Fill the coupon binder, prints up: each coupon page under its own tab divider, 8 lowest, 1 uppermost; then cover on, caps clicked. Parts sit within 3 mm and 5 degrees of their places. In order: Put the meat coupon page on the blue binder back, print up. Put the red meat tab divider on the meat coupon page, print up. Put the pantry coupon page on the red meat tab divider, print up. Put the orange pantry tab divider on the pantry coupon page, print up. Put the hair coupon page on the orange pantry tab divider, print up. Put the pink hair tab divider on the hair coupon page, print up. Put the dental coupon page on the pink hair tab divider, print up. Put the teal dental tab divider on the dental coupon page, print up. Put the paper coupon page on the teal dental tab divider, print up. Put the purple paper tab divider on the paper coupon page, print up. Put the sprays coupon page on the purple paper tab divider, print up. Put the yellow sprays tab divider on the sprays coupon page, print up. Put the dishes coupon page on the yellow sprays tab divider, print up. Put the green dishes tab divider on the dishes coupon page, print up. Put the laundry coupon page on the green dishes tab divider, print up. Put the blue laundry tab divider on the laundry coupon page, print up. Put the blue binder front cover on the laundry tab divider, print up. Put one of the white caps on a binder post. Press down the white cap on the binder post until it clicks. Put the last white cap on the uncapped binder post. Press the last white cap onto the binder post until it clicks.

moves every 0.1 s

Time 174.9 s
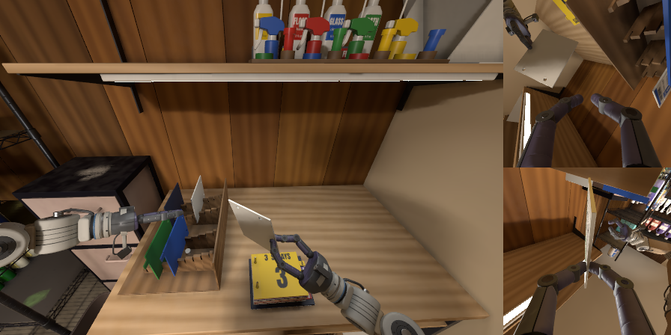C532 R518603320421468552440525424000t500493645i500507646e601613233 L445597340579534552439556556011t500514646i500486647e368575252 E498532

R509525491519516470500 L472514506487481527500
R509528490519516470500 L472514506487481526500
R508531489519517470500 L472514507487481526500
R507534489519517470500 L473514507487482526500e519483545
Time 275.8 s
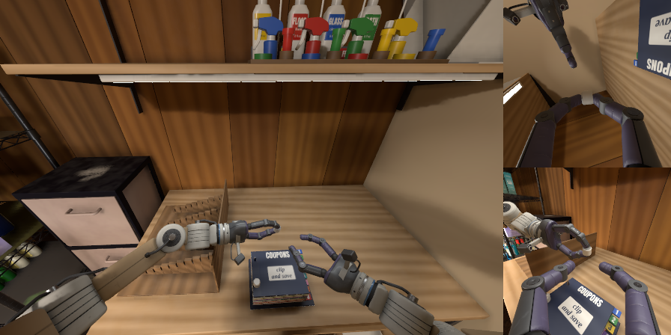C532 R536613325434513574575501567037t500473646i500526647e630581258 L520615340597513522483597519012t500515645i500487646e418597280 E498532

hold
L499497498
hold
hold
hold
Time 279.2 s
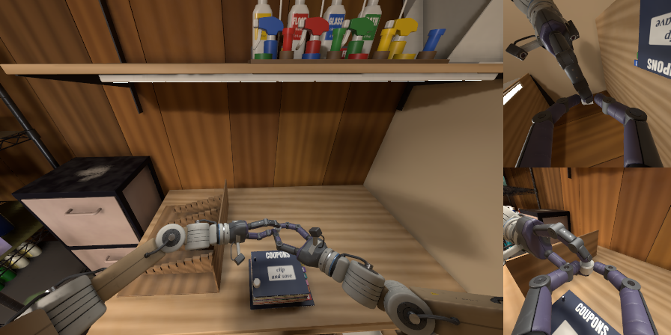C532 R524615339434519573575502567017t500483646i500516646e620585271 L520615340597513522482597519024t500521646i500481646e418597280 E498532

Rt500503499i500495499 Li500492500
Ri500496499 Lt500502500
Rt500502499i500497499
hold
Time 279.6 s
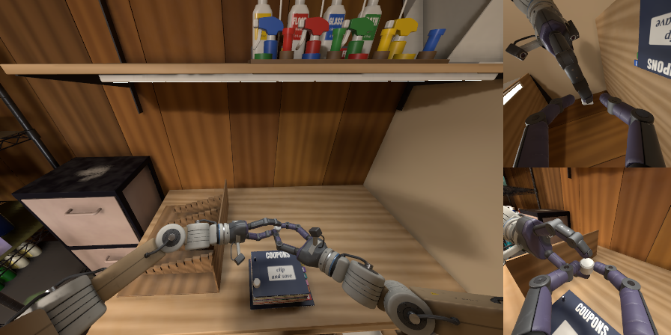C532 R524615339434519573575502567018t500482646i500516647e620585271 L520615340597513522482597519038t500528646i500473646e418597280 E498532

Rt500501499i500498499
Ri500497499
Rt500503499i500495498
Rt500506498i500492497 L498499498
Rt500508498i500489496 L490498496
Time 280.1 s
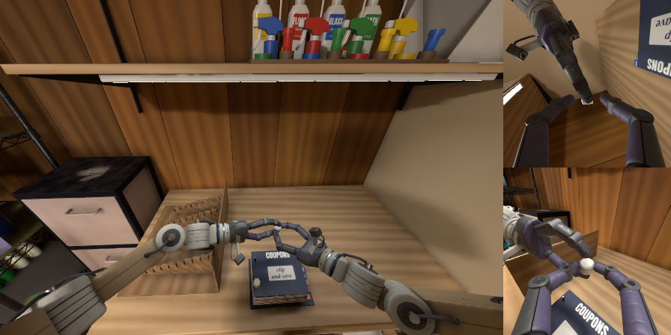C532 R524615339434519573575502567018t500482646i500516646e620585271 L520615340597513522482597519038t500528646i500473646e418597280 E498532

Ri500488496 L481495495
L472490493
Rt500506498i500490497 L467485491
Rt500505498i500492498 L464479491
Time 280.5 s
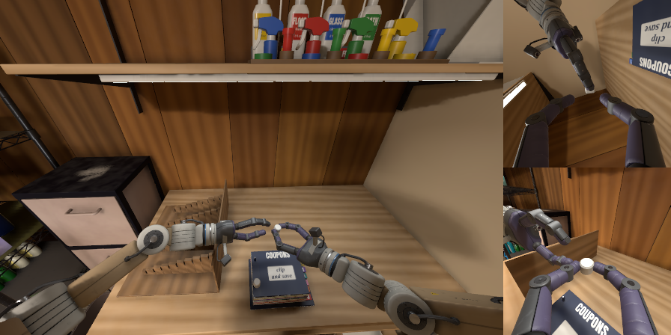C532 R524615339434519573575502567016t500483646i500515646e620585270 L509611338597514522482596519038t500528646i500473646e408597276 E498532

R500499498t500504498i500495498 L464475491
R503505494500500499500t500503499i500496499 L463472491
R503513490499501499500t500502500i500497499 L465473491
R493520489497503497500e489512501 L473479492
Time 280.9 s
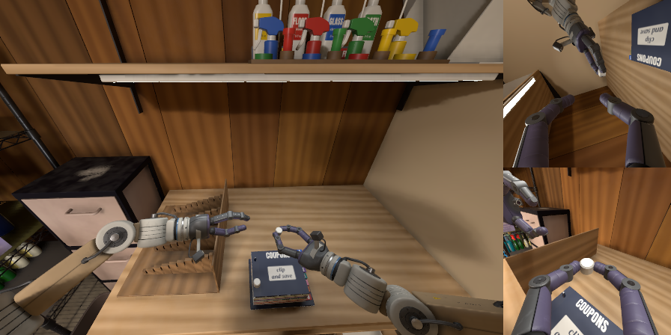C532 R525618337435520573575501566017t500482646i500516647e621586269 L494600334597514522482596519038t500528646i500473646e395593272 E498532

R480525489495506495500t500502499e476521506 L481485494
R469526491493508494500i500497499 L489491497
R465524493492508493500t500501499i500498499
R468523497493507494500
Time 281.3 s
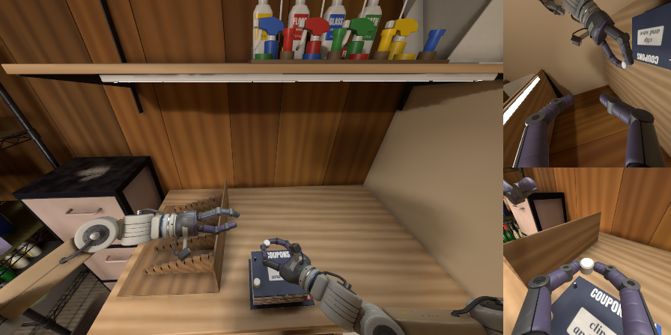C532 R514630334444532577581501558018t500482646i500516647e608597272 L488597333597513522482596519038t500528646i500473646e391591270 E498532

R475523500495505495500t500503499i500496498
R484521503t500505499i500493498
R491516505499501499500t500507498i500491497e485504504
R498508503t500507498i500490497e493500504
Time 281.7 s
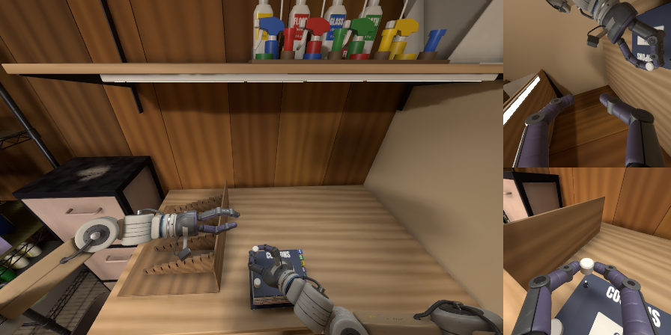C532 R506639336450538578584500555017t500483646i500516646e597602273 L489597333597513522483597520038t500528646i500473646e391591270 E498532

R500501500
R501499499t500505498i500493497
Rt500503499i500494498
Ri500496499
Rt500502499
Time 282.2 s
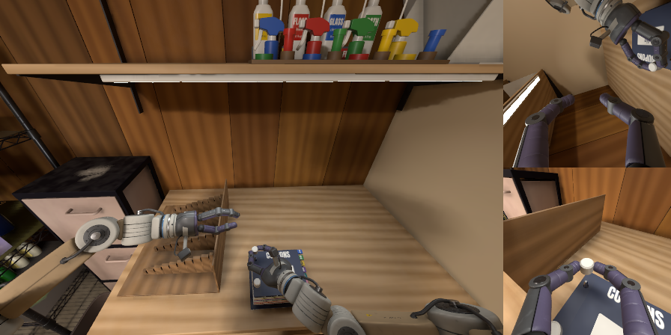C532 R506640336450538578584500555017t500483646i500516646e596602273 L489597333597513522483597520038t500528646i500473646e391591270 E498532

R501498499 L501499499
R502498499i500496499
hold
Rt500503499i500495498 L501499499
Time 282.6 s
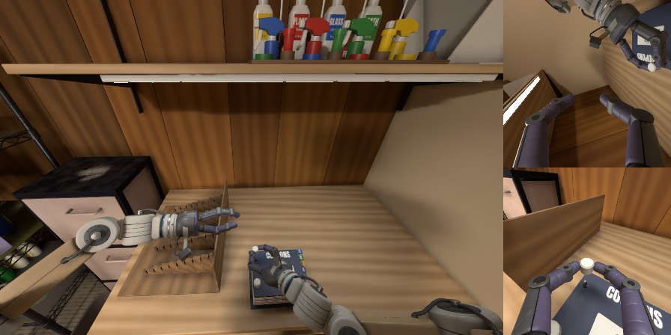C532 R506640336450538578584500554018t500482646i500516647e597602273 L489597333597513522483597519038t500528646i500473646e391591270 E498532

Rt500504499
hold
R500502499501501500500i500494498
R500509498
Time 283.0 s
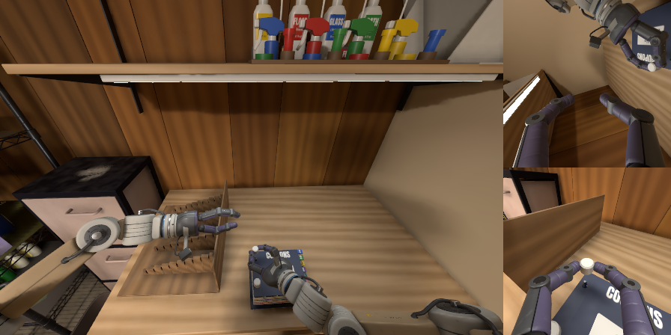C532 R506640336450538578584500554017t500483646i500516646e596602273 L489597333597513522483597519038t500528646i500473646e392591270 E498532

R501515496501501500500
R501517496501501500500
R501515497
R500511498501500500500
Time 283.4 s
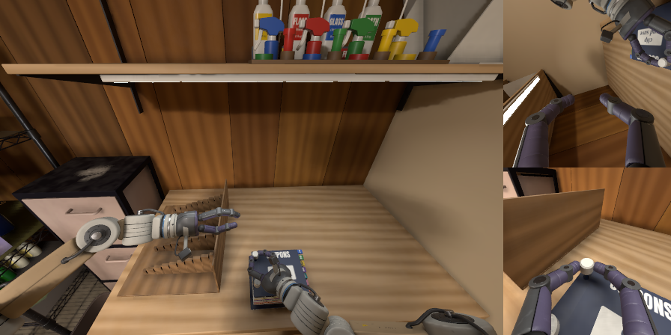C532 R506647335451537579585499553017t500483646i500516646e594605270 L489597333597513522483597520038t500528646i500473646e392591270 E498532

R500507498
R501506498
R501504499i500495499
hold
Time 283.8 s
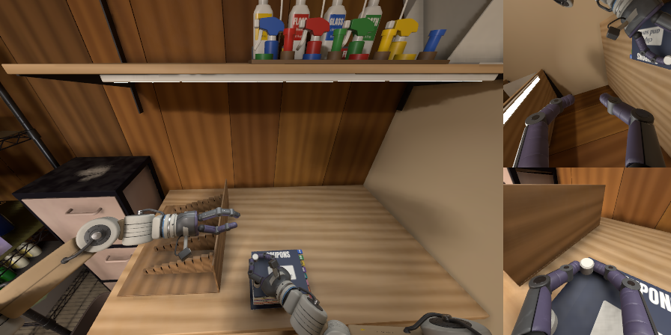C532 R506651335451536579585499553017t500483646i500516646e592606269 L489597333597513522483597519038t500528646i500473646e392591270 E498532

hold
Rt500503499
Rt500502500i500496499
Rt500501500i500498500
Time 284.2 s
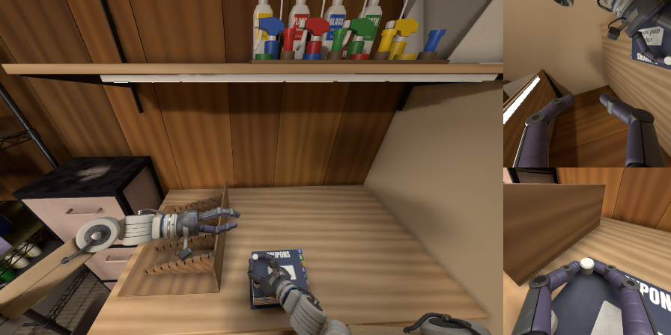C532 R506651335451536579585499553017t500483646i500516647e592606269 L489597333597513522483597520038t500528646i500473646e392591270 E498532

Rt500501500i500499500
Rt500498500i500502500
Rt500496500i500504500
Rt500495500i500505500
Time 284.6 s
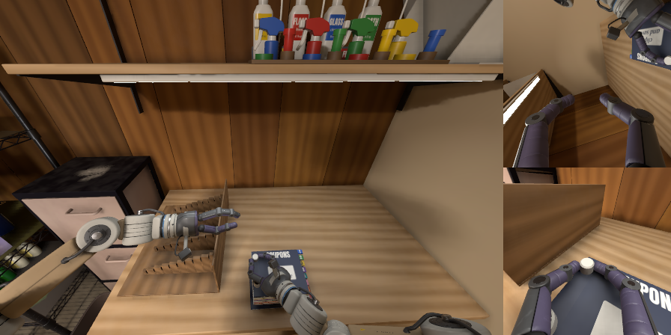C532 R506651335451536579585499553020t500481646i500517647e592606269 L489597333597513522483597520038t500528646i500473646e392591270 E498532

R500499499t500497500i500505500
hold
hold
R501494499e501497505
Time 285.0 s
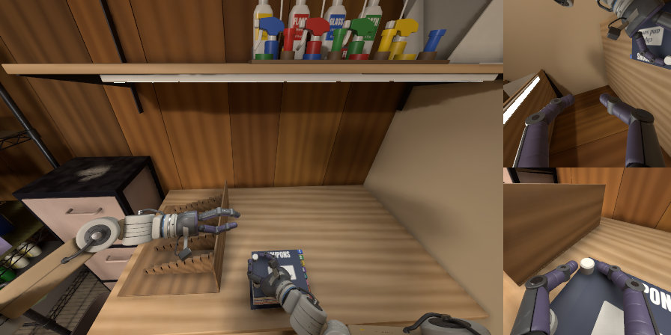C532 R506651335451536579585499553029t500478646i500522647e592606269 L489597333597513522483597520038t500528646i500473646e392591270 E498532

R501486499e504495507
R496483497i500499500e501497505 L501498499
R489486492e493501502
R487493490
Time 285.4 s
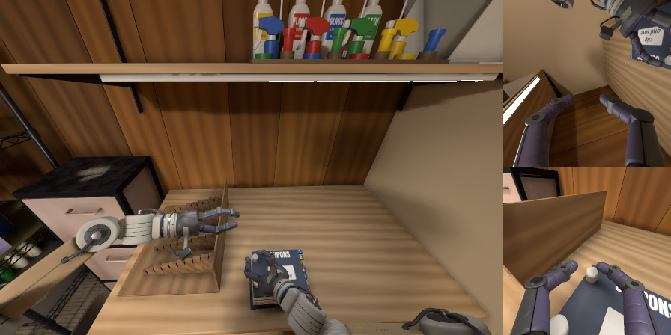C532 R503645333451536579585499553028t500478646i500522647e592606270 L489597333597513522483597520038t500528646i500473646e392591270 E498532

R491502492
R497507494
R501507495
R504508494
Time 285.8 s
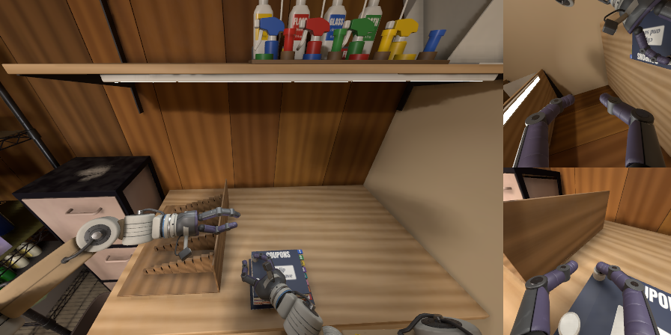C532 R502647332451535580585498553028t500478646i500522647e590607269 L489597333597513522483597520038t500528646i500473646e392591270 E498532

R505510492i500500499
R506513491
R507516490
R508517490
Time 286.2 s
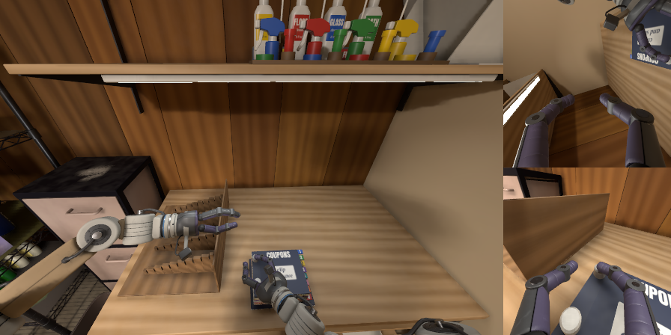C532 R502647331450532580584498553029t500478646i500523647e590608268 L489597334597513522483597520038t500528646i500473646e392591271 E498532

R509520489
R509521488
hold
R502499499500500500500
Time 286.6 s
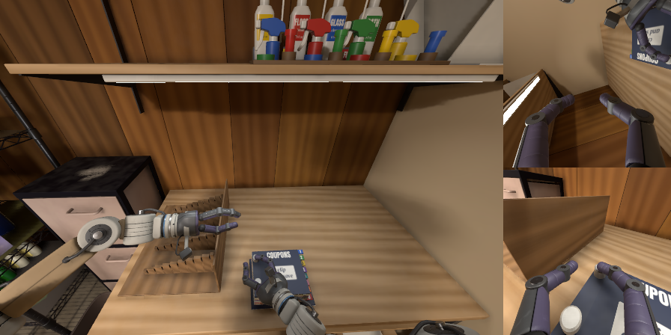C532 R503647331449531581584496554029t500478646i500523647e591608267 L489597334597513522483597520038t500528646i500473646e393591271 E498532

R502499500i500498499
hold
hold
hold
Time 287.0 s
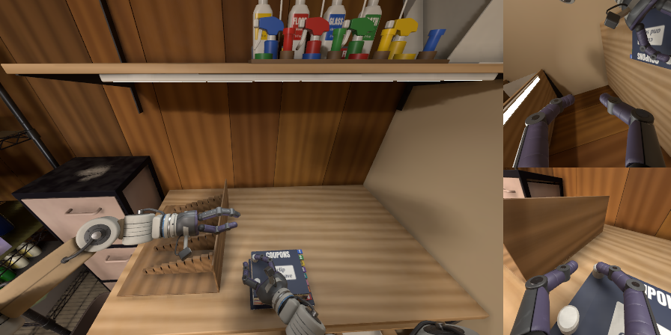C532 R502647331449531581584497554028t500478646i500522646e590608267 L489597333597513522483597520038t500528646i500473646e392591270 E498532

R498497501495501500500
R498495504492501499500i500500501
R504494507494501499500
R511494508
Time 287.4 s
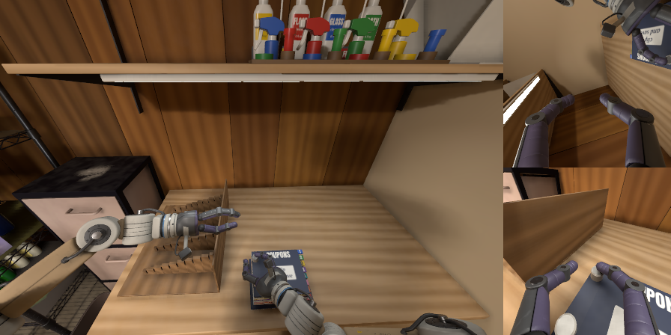C532 R503646333451537579585500553029t500478646i500522647e591607269 L489597333597513522483597519038t500528646i500473646e392591270 E498532

R512500506
R510508504
R505512501e499499501
R501511499
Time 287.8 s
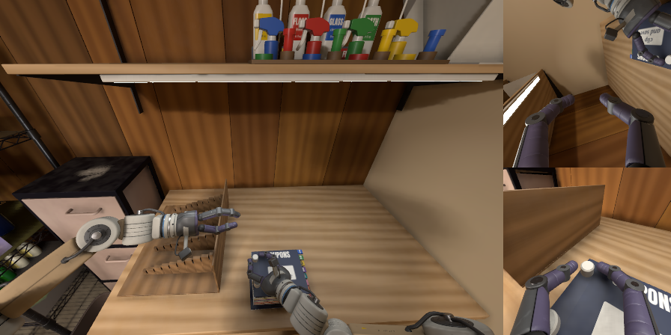C532 R506650335451537579585500553029t500478646i500522647e593606269 L489597333597513522483597520038t500528646i500473646e392591270 E498532

R500507499
hold
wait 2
Rt500503499i500494498
Rt500513496i500481493
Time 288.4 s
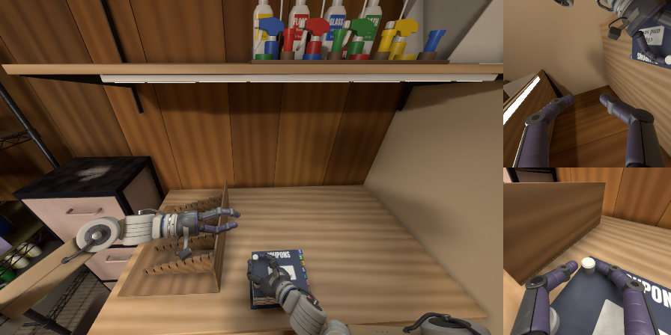C532 R506651335451537579585500553028t500478646i500522647e592606269 L489597333597513522483597519038t500528646i500473646e392591270 E498532

Rt500505499i500492498
Rt500513495i500480492
Rt500519491i500470484
hold
R500497498i500471486
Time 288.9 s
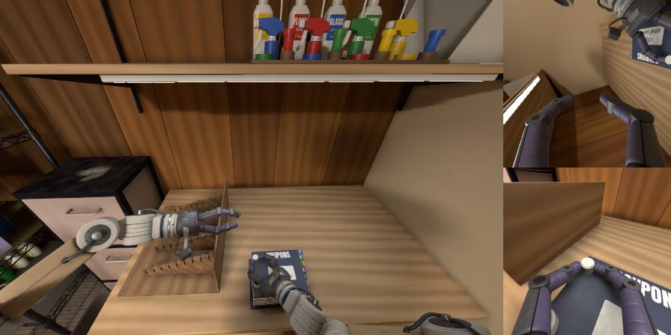C532 R506651335451537579585500553015t500484644i500515645e592606269 L489597333597513522483597519038t500528646i500473646e392591270 E498532

R500496498t500517493i500474487
R500495498t500516493i500475488
Rt500515494i500476489
Rt500514494i500477489
Rt500513495i500478491
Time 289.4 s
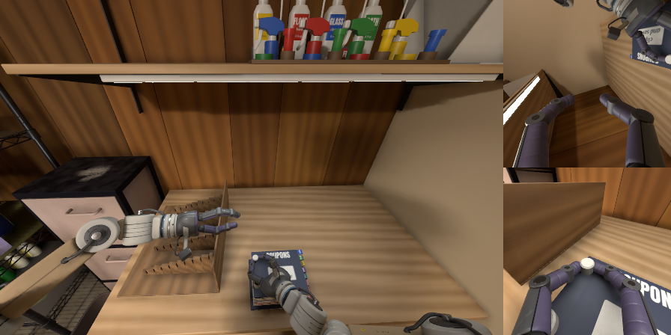C532 R506651334451538579585500553015t500484645i500515645e593606268 L489597333597513522483597520038t500528646i500473646e392591270 E498532

Ri500480491
Rt500507498i500489496
R500498500t500501500i500500499
R500499500t500498500i500502500
R500499499t500496500i500504500
R502496498t500492500i500507500
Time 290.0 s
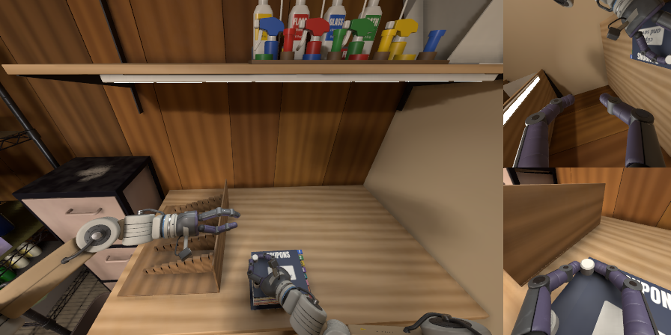C532 R506651335451537579585500553019t500482645i500518646e592606269 L489597333597513522483597520038t500528646i500473646e392591270 E498532

R503488496t500491500i500509500
R503480491500499499500t500494501i500507501
R503477483500498500500i500504501
R502481474500496500500e513496498
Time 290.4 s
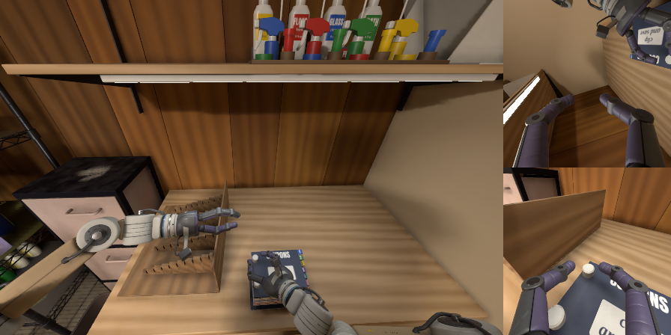C532 R507644331450538578584500554036t500473646i500526646e596605268 L489597333597513522483597520038t500528646i500473646e392591270 E498532

R501488466499495500500e513498494
R500492466499495501500e511500491
R500494473500496501500
R500496482500497500500
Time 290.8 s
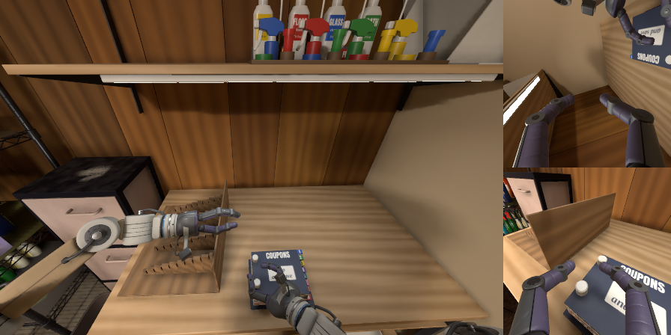C532 R507640318444538574580501560037t500473646i500526647e601605265 L489597333597513522483597520038t500528646i500473646e392591270 E498532

R500498491
hold
R500499499
hold
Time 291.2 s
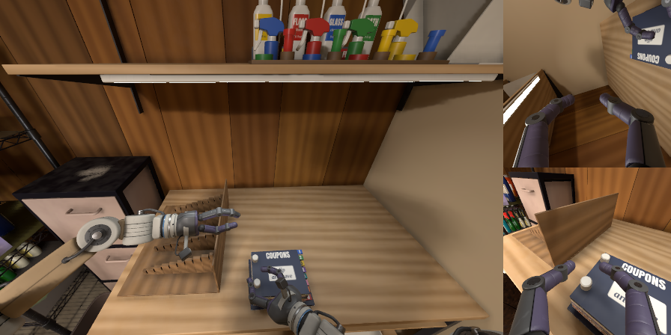C532 R507640316443539573579501561037t500473646i500526647e601605264 L489597333597513522483597519038t500528646i500473646e392591270 E498532

R505496499
R514490498
R526482498
R537474497
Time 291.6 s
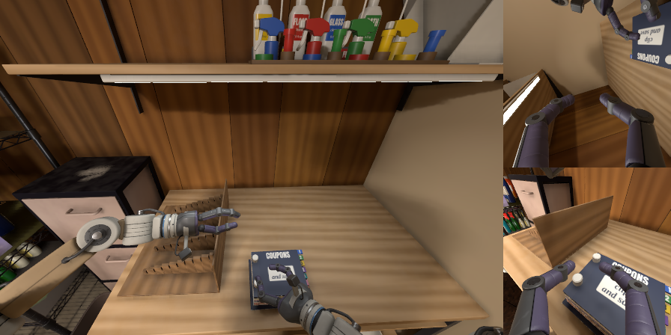C532 R513636316444539573579501561037t500473646i500526647e608602263 L489597333597513522483597520038t500528646i500473646e392591270 E498532

R543470496e543468497
R546468496
R545469497
R544470497
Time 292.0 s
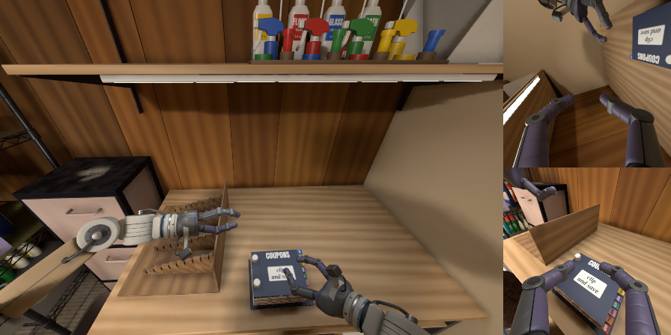C532 R534621314444539573579501561037t500473646i500526647e626586259 L489597333597513522483597520038t500528646i500473646e391591270 E498532

R537474497
R528480497
R517487498
hold
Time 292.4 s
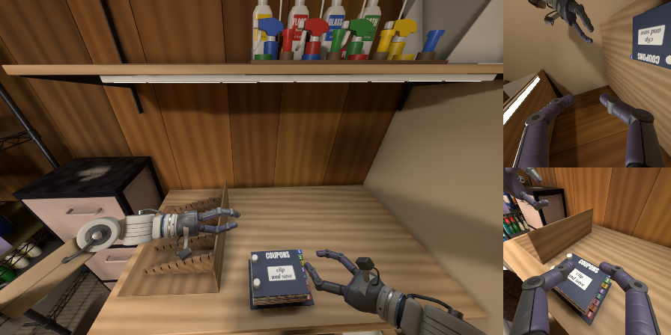C532 R545614314444539573579501561037t500473646i500526647e637571253 L489597333597513522483597520038t500528646i500473646e391591271 E498532

R500498499
hold
hold
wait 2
R498499499
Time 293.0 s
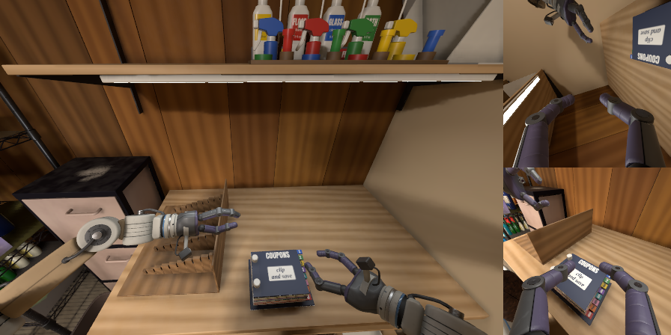C532 R545614314443539573579501561037t500473646i500526647e637571253 L489597333597513522482597520038t500528646i500473646e391591271 E498532

hold
hold
hold
hold
